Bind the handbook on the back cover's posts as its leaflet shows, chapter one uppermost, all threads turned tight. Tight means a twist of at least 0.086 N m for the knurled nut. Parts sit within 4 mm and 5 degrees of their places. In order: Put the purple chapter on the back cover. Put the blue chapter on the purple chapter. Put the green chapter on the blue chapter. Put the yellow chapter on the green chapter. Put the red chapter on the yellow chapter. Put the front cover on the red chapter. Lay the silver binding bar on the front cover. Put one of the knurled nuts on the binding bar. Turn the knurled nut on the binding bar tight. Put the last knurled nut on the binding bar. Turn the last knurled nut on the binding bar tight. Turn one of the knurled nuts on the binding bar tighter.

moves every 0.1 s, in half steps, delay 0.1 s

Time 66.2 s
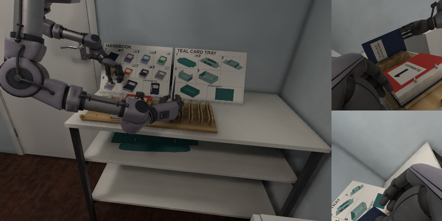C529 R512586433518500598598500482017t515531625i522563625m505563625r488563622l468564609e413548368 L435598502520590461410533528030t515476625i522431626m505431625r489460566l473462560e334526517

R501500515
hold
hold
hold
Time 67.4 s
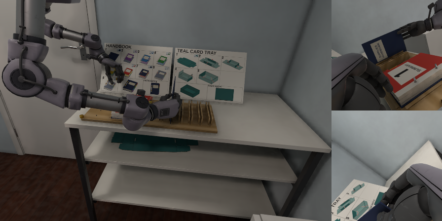C529 R512586436518500598598500482002t515538624i521556625m505554625r489554622l470556609e412549371 L435598502520590461410533528030t515476625i522431626m505431625r489460566l473462560e334526517

Ri500496500m500500499r500500499
Rt501505499i500498500m500498499r500498499l501497500
Rt502520493i499493497m500495498r500497499
Rt504531486i499487493m500491496r500496498l500498499
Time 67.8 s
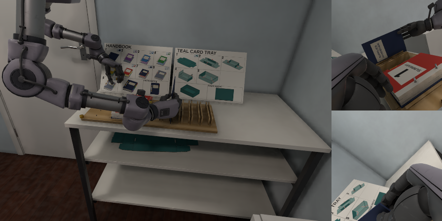C529 R512586436518500598598500482000t515538624i521552625m505552625r489553622l471553610e412549371 L435598502520590461410533528030t515476625i522431626m505431625r489460566l473462560e334526517

R500496500t504534483i499484492m500489495r500495498l500496499
R498486499497500501500t505532483m500489494r500494498l500496499
R498468499492500504500r500495498l500497499
R498446499486500504500m500489494r500494497l500496499
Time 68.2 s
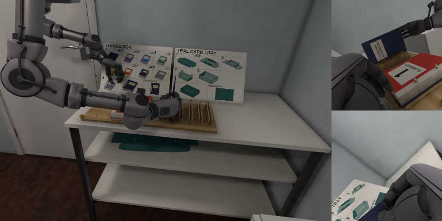C529 R512584436518502598598500482000t514540624i521552624m505552626r489552622l471553610e412549370 L436598502520590461410533528030t515476625i522431626m505431625r489460566l473462560e334526517

R499426502486500504500l500496499
R499412502488500505500
R500406500490500505500
R498414499496498518500
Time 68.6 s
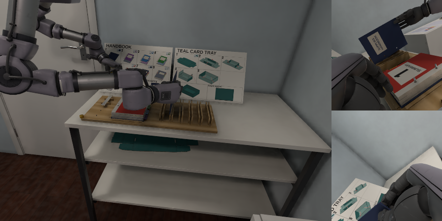C529 R512567436516513598599500483000t515540624i521553625m505551625r489550620l471550609e402547372 L435598502520590461410533528030t515476625i522431626m505431625r489460566l473462560e334526517

R496432501505494537500t505532484i499483492r500498499
R491460501510490554500
R489486501512488559500
R483506501516490560500
